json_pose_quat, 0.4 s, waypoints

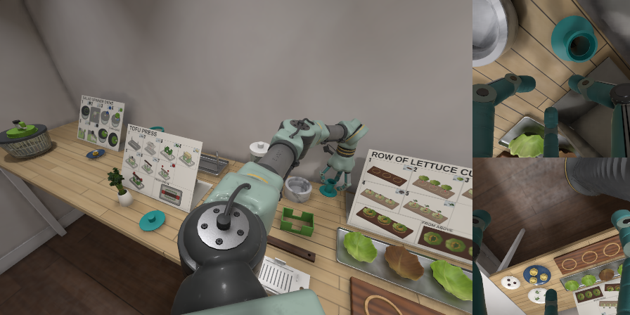R 372 -255 1303, 0 0 -100, 0 100 0, 142, tips 0 -82 147, 71 41 147, -71 41 147. L 539 596 966, 3 0 -100, 80 60 3, 44, tips 0 31 145, 25 -15 145, -25 -15 144. Base. Head 80 34. Camera 41 89 1496, 14 81 -57, 99 -17 0
{"right": {"position": [0.372, -0.255, 1.303], "rotation": [0.001, 0.000, -1.000, 0.000], "gripper": 0.142, "thumb": [0.000, -0.082, 0.147], "index": [0.071, 0.041, 0.147], "middle": [-0.071, 0.041, 0.147]}, "left": {"position": [0.539, 0.596, 0.966], "rotation": [0.014, 0.446, 0.895, 0.009], "gripper": 0.044, "thumb": [0.000, 0.031, 0.145], "index": [0.025, -0.015, 0.145], "middle": [-0.025, -0.015, 0.144]}, "base": [0.000, 0.000, 0.000], "head": [1.399, 0.599]}

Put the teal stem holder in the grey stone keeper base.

{"right": {"position": [0.373, -0.255, 1.303], "rotation": [0.000, 0.000, -1.000, 0.000]}, "left": {"position": [0.535, 0.614, 0.966], "rotation": [0.055, 0.186, 0.981, 0.028], "gripper": 0.057, "thumb": [0.000, 0.036, 0.147], "index": [0.032, -0.018, 0.147], "middle": [-0.032, -0.018, 0.147]}, "head": [1.397, 0.600]}
